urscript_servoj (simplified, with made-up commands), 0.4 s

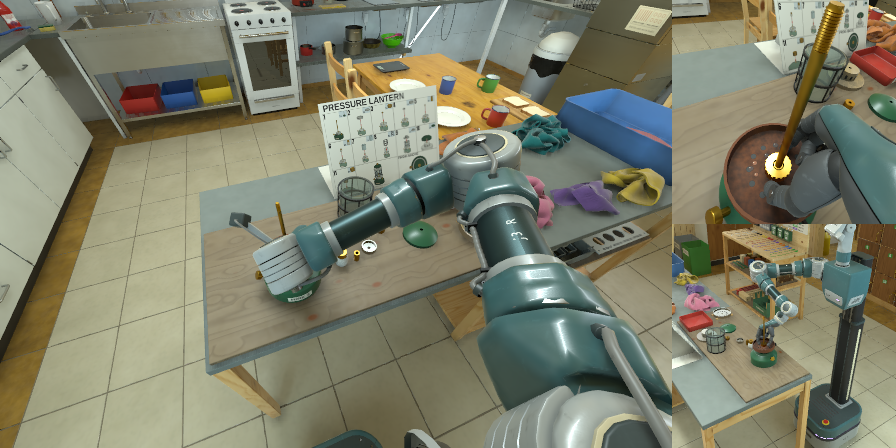R joints 87 33 -110 123 -143 94 -23, 505 -54 121, 34 27 -90, 62 -79 0, 22, tips 15 21 124, 15 72 125, 6 44 74, -10 40 66, -22 40 59. Torso joints 708. Base. Head -20 48. Camera 128 -30 627, 63 -23 -74, -34 -94 0
servoj([1.5175, 0.5823, -1.9118, 2.1453, -2.5039, 1.6401, -0.4041])
rq_move(197)
set_thumb([0.015, 0.021, 0.124])
set_index([0.015, 0.072, 0.125])
set_middle([0.006, 0.044, 0.074])
set_ring([-0.010, 0.040, 0.066])
set_little([-0.022, 0.040, 0.059])
set_torso([0.708])
set_base([0.000, 0.000, 0.0000])
set_head([-0.3475, 0.8360])

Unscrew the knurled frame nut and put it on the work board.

servoj([1.4740, 0.2419, -1.8124, 1.6950, -1.9310, 2.0500, 0.3376])
rq_move(198)
set_middle([0.007, 0.043, 0.074])
set_little([-0.021, 0.040, 0.059])
set_torso([0.710])
set_base([0.000, 0.000, -0.0001])
